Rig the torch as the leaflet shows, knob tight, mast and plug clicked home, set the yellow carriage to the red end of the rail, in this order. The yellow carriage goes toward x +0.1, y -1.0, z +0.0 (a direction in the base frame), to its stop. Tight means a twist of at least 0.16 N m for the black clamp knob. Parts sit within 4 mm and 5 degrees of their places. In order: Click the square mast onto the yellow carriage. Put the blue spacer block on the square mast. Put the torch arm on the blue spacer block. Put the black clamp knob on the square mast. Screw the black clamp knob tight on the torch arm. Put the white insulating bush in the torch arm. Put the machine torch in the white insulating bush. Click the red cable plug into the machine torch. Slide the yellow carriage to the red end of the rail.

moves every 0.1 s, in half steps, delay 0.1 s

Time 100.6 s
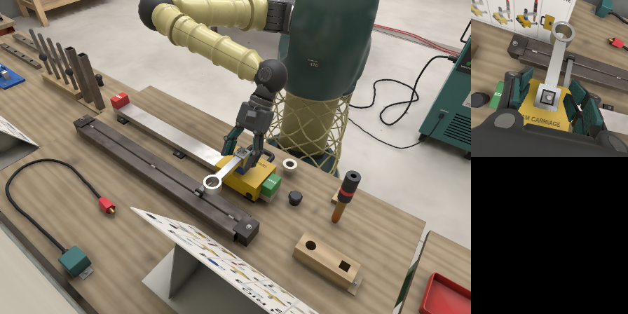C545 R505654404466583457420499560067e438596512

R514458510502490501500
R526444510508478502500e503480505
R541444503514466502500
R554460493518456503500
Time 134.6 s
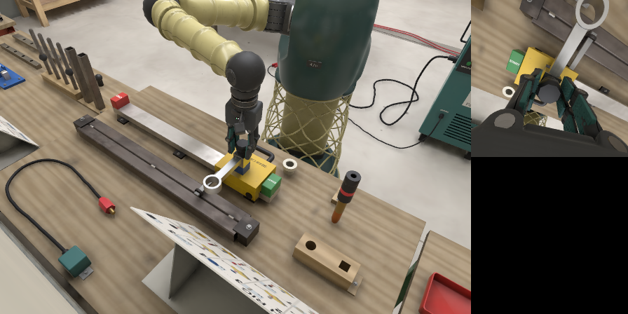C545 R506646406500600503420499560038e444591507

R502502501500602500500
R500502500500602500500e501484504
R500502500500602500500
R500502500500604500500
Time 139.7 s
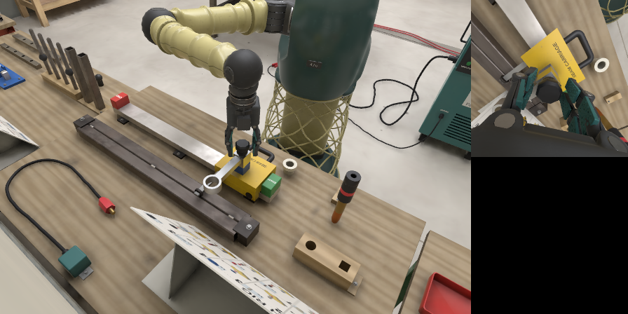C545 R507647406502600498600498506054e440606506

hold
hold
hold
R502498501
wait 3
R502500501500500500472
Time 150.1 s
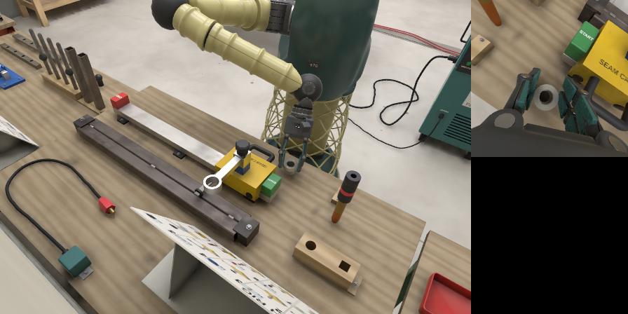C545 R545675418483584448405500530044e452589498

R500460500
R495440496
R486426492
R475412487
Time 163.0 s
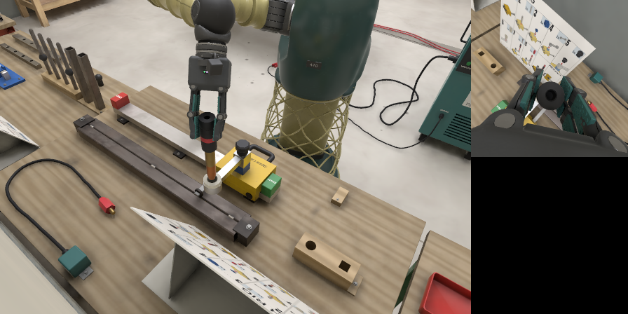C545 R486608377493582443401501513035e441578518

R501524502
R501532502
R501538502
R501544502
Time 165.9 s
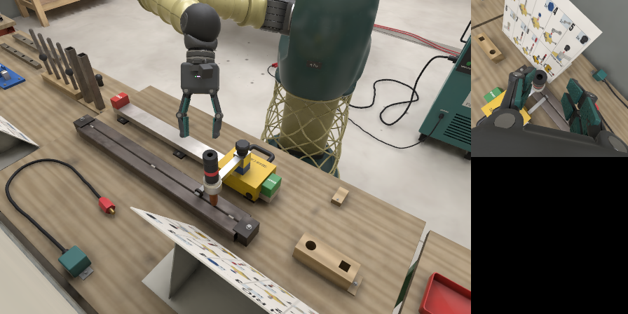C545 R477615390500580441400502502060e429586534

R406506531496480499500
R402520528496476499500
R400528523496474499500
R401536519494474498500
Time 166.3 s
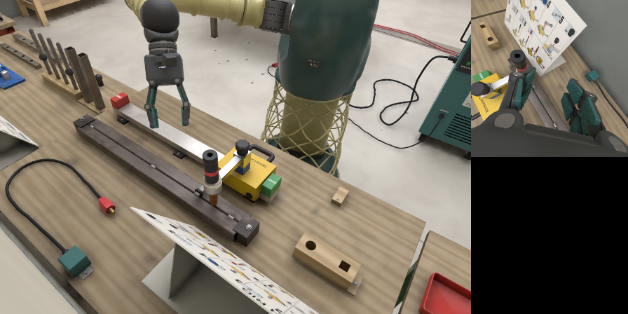C545 R457617396511579439401502485060e421595547

R404542516495474496500e477554537
R406546515496474499500e482554526
R409548513496474499500e486550519
R409550511494474498500
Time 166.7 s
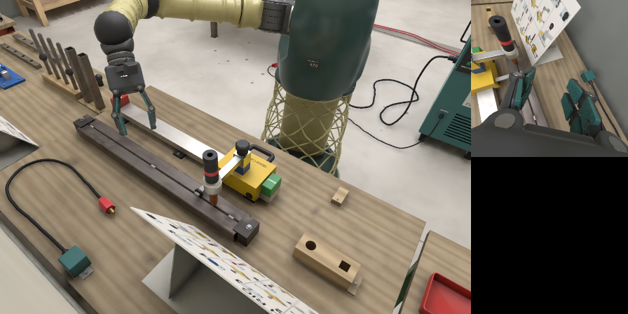C545 R436626400524576440406503466060e417606553

R410554509494474498500
R413558506496474499500
R415564505496476501500
R418566502494478500500
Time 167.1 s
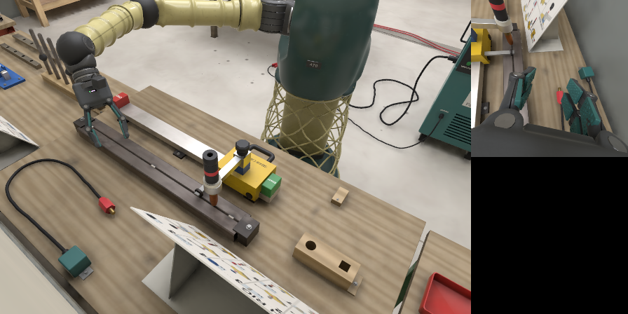C545 R416638402537574443415503448060e416615551

R424572497496478499500
R434576489496480499500
R451580482498484501500
R471578477498488501500
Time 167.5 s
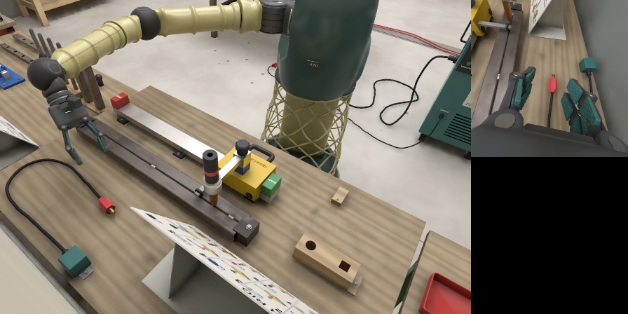C545 R400655402546571447424501435060e419623541

R494570471498490501500
R508558471498492501500
R515542477
R515524484500498500500
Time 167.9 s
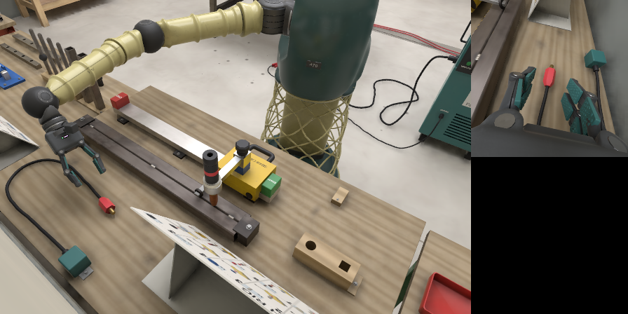C545 R399669396550570450429500429060e423629533

R511514491
R509508492
hold
hold
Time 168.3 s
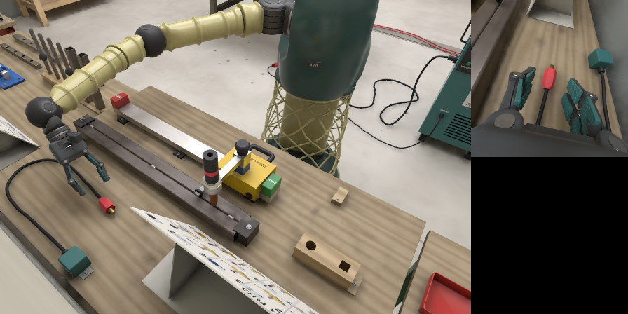C545 R400672394551570450430501429060e424630531

hold
hold
R511512491
R523528479
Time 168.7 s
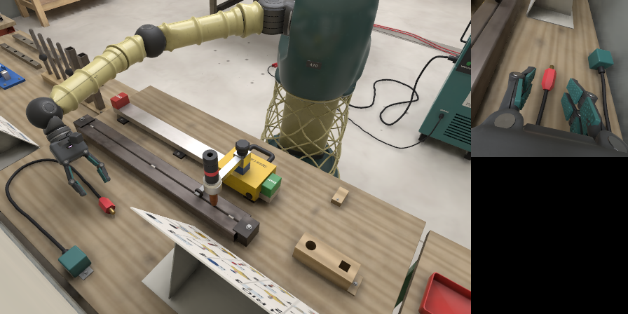C545 R401673393551570450430500429060e424630530

R531536471
R529534471
R523528479
R517518486
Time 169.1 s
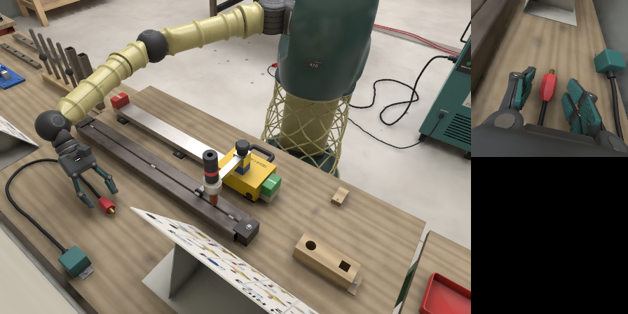C545 R407681388551570450430501429060e426634526

R510510493
R507504496
R505502497
R502500499
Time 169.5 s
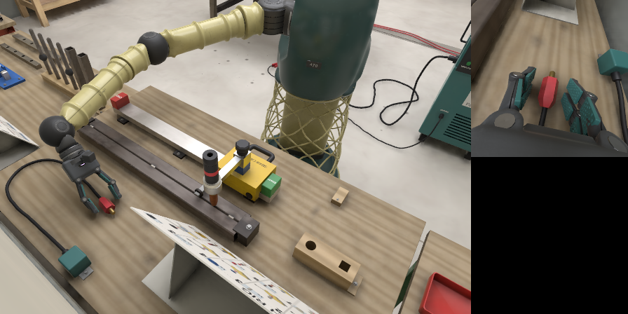C545 R408682386551570450430500429060e427635525

hold
hold
R502498501498500499460
hold
hold
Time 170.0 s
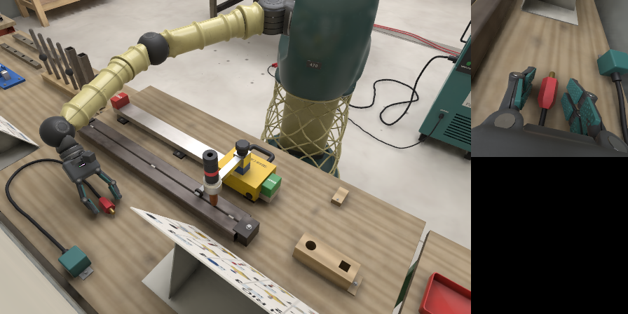C545 R408682386551570450430500429046e426635525

hold
hold
hold
R502492501
R502474501502500501500
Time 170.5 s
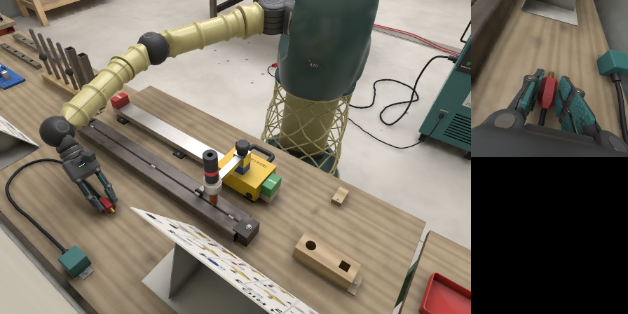C545 R408682386551570450430500429031e426635525

R506452500501496504500
R516434501497490512500
R533424501494482521500
R554416501493474531500
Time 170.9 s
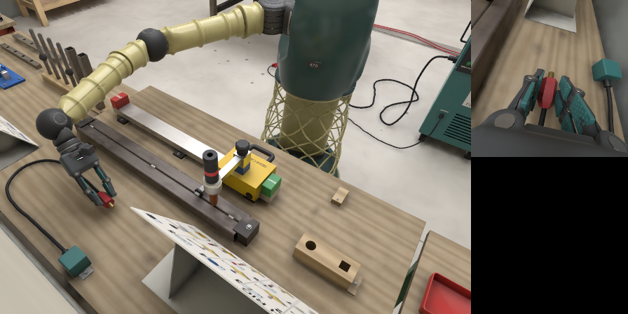C545 R410672386549572451433495426031e425628527

R566418500491466539500
R569424499490462543500
R565432500490460543500
R563440499490460543500
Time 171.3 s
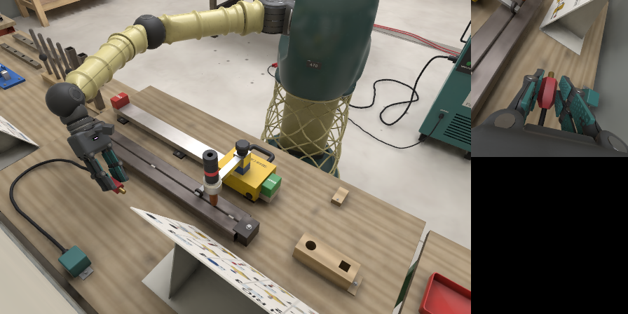C545 R424655386538582457459473413031e425616528

R561444499490462543500
R561444499489462545500
R558448500489462545500e506464500
R556450500490462543500e507468498
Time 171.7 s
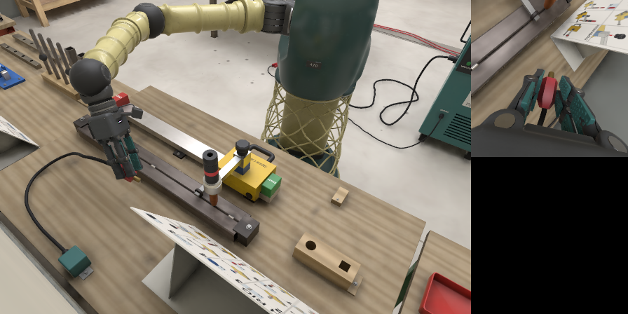C545 R436644386522588459496458409031e426608528

R557452498490460543500
R557450498489460545500
R558450500489462545500
R558452500489462545500
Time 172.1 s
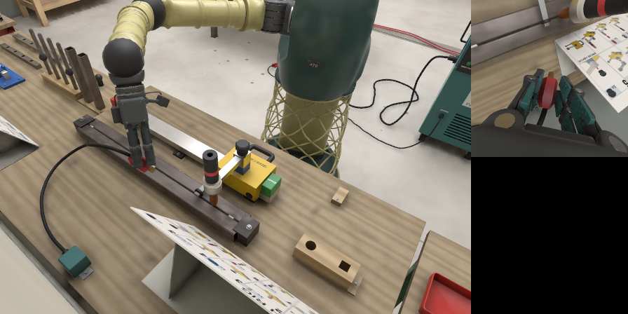C545 R448634385506589456536457417030e428600528

R561452499489462545500
R565450498489462545500
R570448497489460545500
R573446498490460543500e515468490
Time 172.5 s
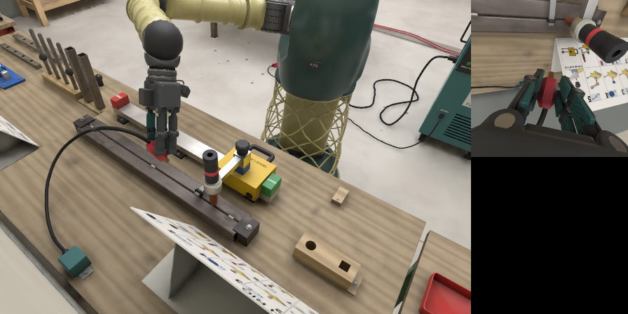C545 R461623385490585448570469436030e431592527

R578448497490462543500e515470490
R584452497490466541500
R582462498491472533500
R569480499493478525500
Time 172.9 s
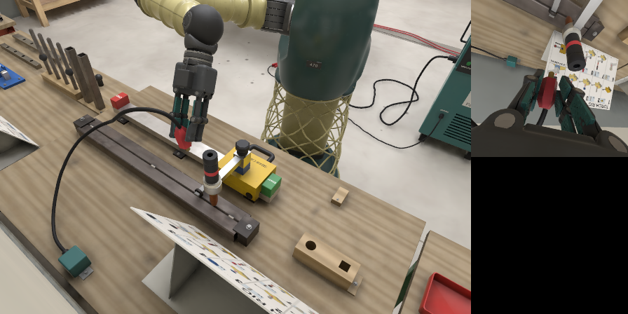C545 R478613384481576438591490460030e435584524

R548498499496484515500
R527514499497490510500
R513520499498494506500
R506518500499498504500
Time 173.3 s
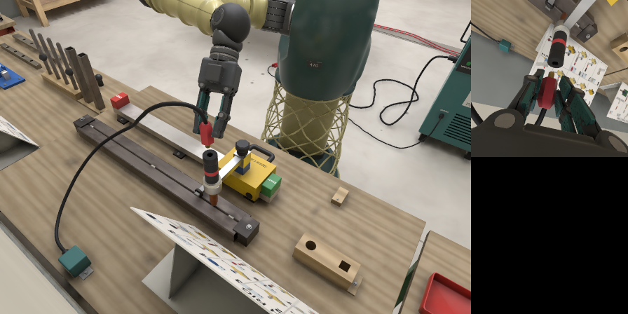C545 R487613384480572434595499469030e436584523

R502508499
R502502501499500502500
hold
hold
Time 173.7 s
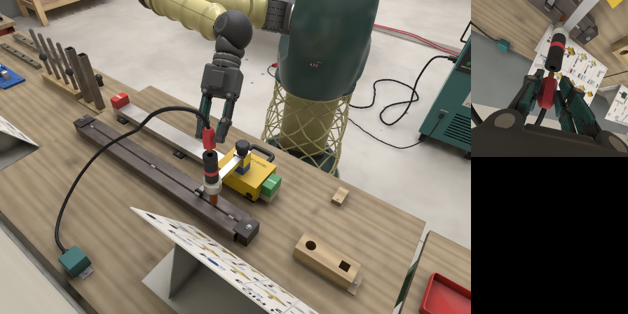C545 R488615384479572434595500470030e436584523

hold
hold
hold
R500504500
R500508500501500498500
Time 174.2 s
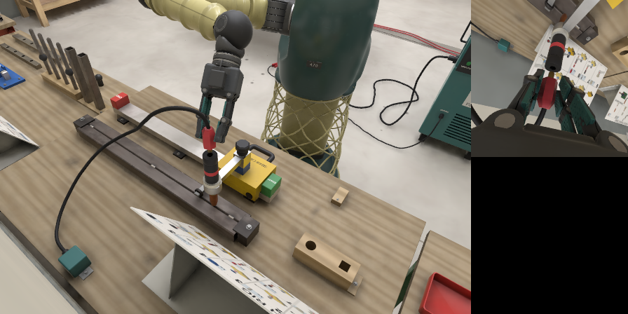C545 R488616384479572434595500470030e436584523

R500510500
R500508500e496512499
R499508502
R502508501
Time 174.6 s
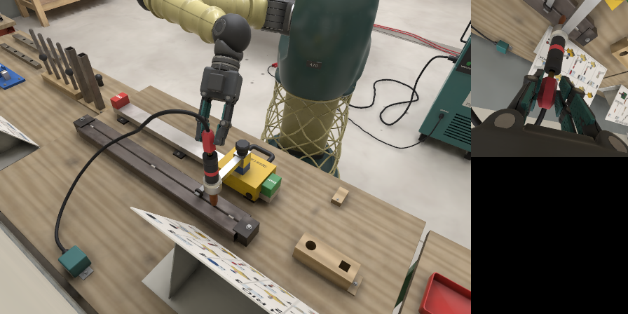C545 R487618384480572434595498470030e435586523

R502510501
R502510501
R502506501
hold
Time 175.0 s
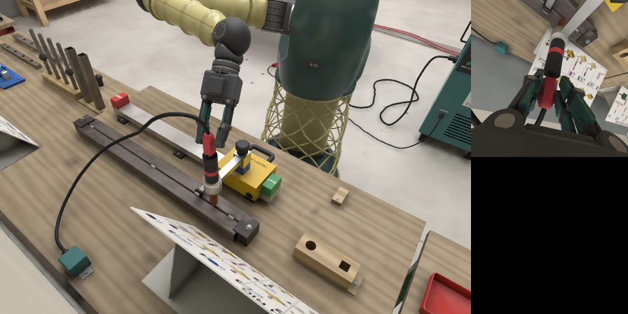C545 R487619384480572434595498470030e435587523

hold
R500508500
R500514500
R502520501
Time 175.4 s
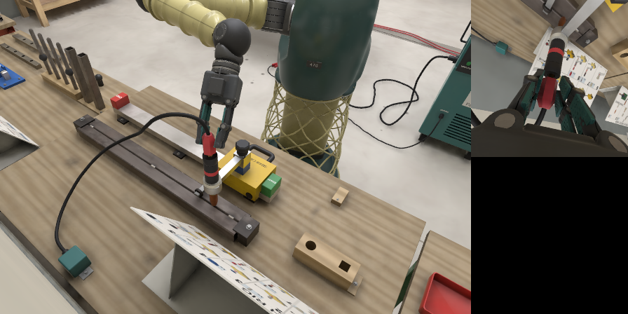C545 R487620384480572433595498470030e435587523

R502522501
R502522501
R501524498
R501524498
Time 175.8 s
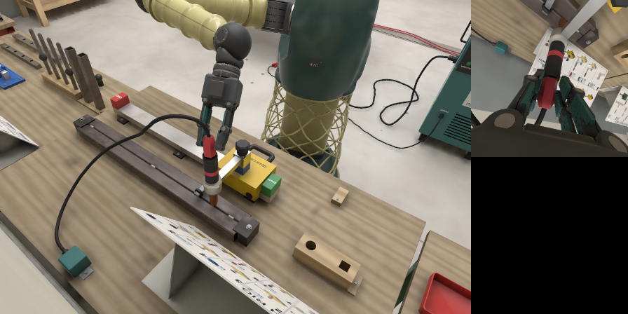C545 R488623384480571432595498470030e434588523

hold
R501512498
R501508498
R501504498
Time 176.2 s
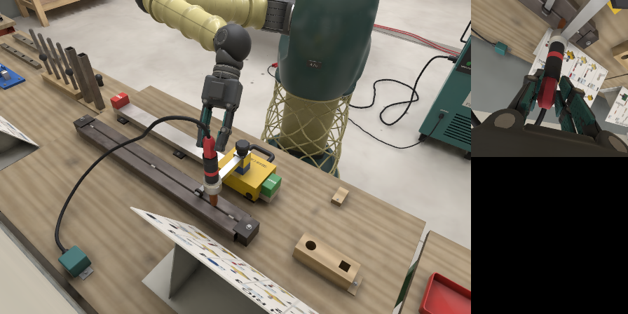C545 R487623384480571433595498470030e434588523

R501500498
hold
hold
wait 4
R500500500500500500516
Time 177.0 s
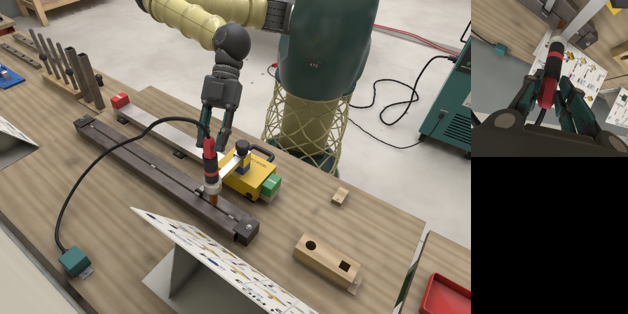C545 R487622384480572434595498470030e434587523

hold
hold
hold
hold
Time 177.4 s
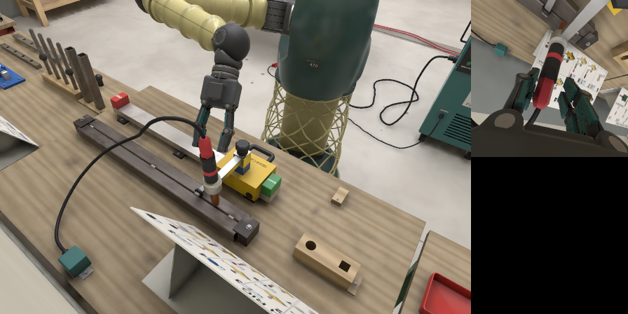C545 R487623384480572434595498470047e434588523

R504488507
R506474516498502499500
R515472529499508496500
R526484541500516492500
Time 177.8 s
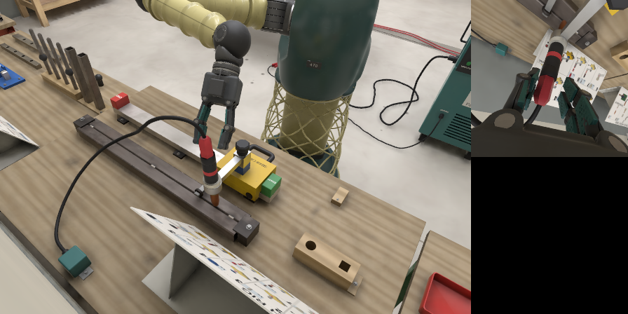C545 R488619386480572433595497468047e434585525

R539502551498526485500
R547518559498538479500e502498499
R550528564499546475500e505502489
R549532560499550473500
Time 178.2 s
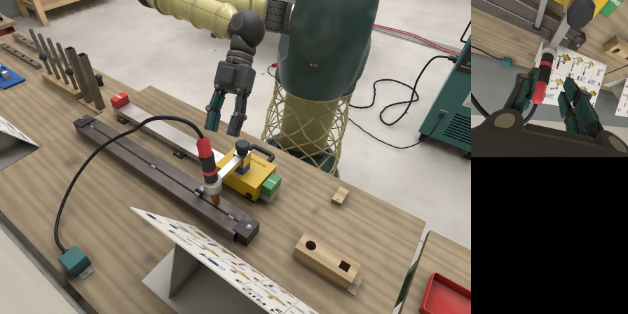C545 R497620398475574437584485448047e434584525

R547534553498550470500
R546534551498550470500
R540536549498552470500
R539536546498552470500e511512476
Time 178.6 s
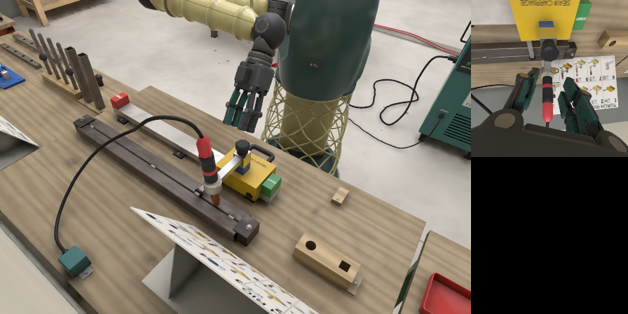C545 R506627409469578446555468423047e437584521

R539538545500550471500e509518476
R538540542500550471500e509518476
R538544542498552470500
R536546542498552472500
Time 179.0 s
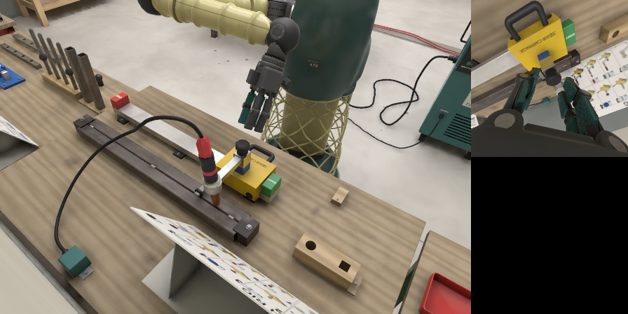C545 R515635419468584457514459410047e438588517

R536552540498550470500
R536558540498550470500
R535568539498550470500e499544483
R535576537499548473500e494552484
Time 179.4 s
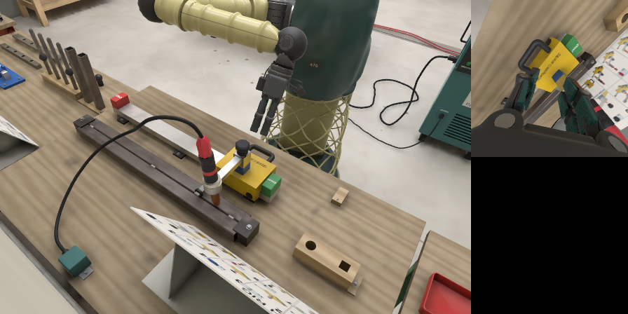C545 R522647428472590466471458414047e438594513

R524576526498538477500
R513570512499526483500
R502558501500514492500
R495550490
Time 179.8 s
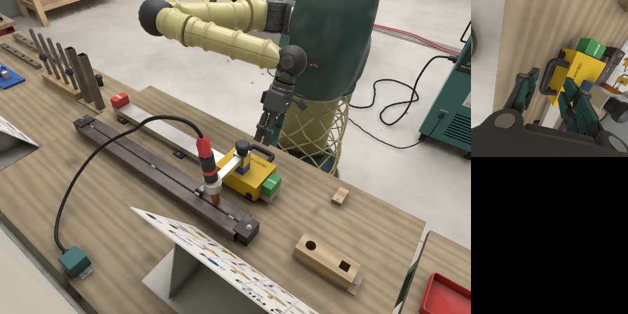C545 R527663432478593471445464425047e438603511

R491540487
R493532490500500500500e497526497
R496522493e496520499
R497516495
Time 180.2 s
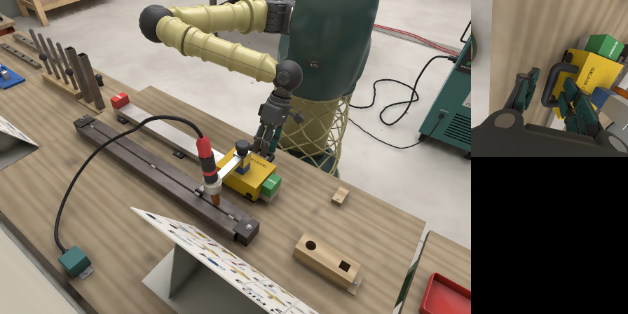C545 R525671430478593472444464426047e437608510

R499508498
hold
hold
R500500500500500500460
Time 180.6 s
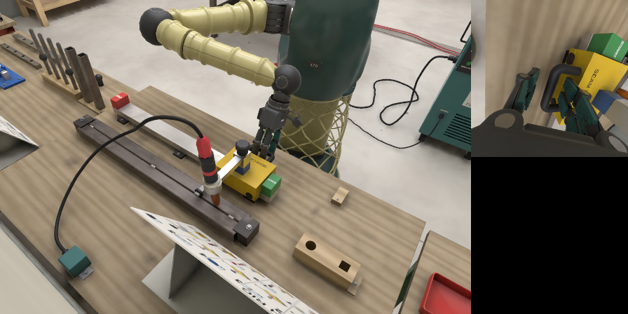C545 R525673429478593472444464426047e437608510

hold
hold
R502498501
R501500502
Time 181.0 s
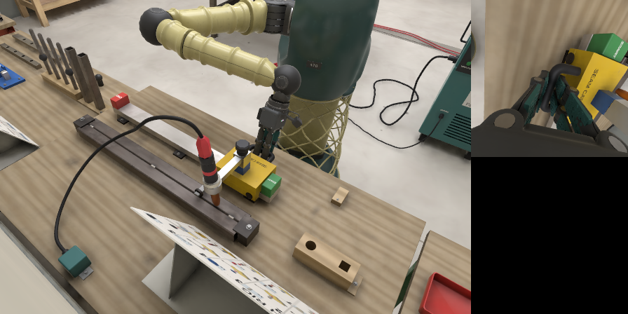C545 R525673429478593472445464425015e437608510

R491500510
R477500521
R459500534
R446502545
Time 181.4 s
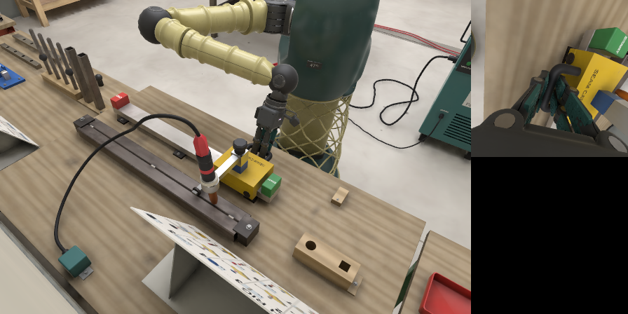C545 R520673432478593472445464425015e434608515

R433502553e451514577
R422502563
R414502569
R411502570
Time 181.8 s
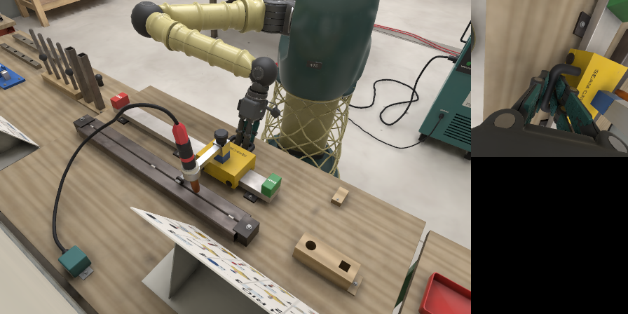C545 R505673444478593471445464425015e423610534

R411502570e454518618
R411502570e459522621
R409504572e467520624
R409504572e472522627
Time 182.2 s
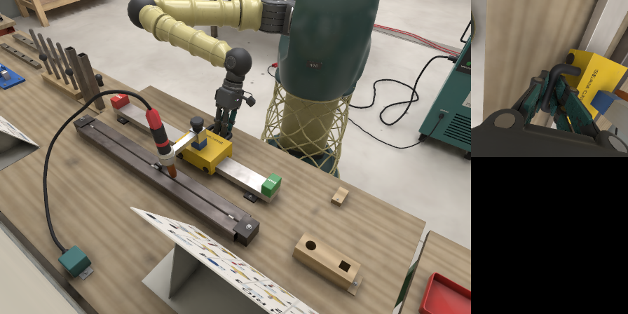C545 R487673458479593471445464425015e414613560

R411504570
R411504570
R411504572
R409506572
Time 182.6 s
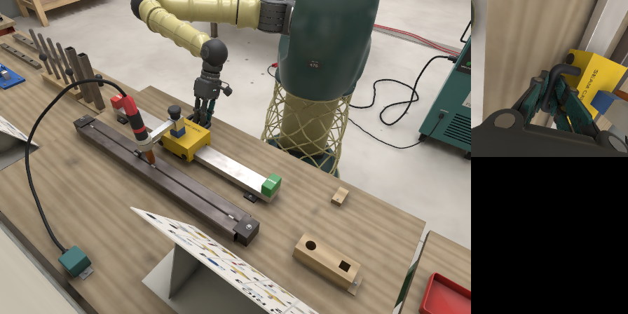C545 R468673472479593470445464425015e411618588

R411506572
R411506572
R411506572
R411506572
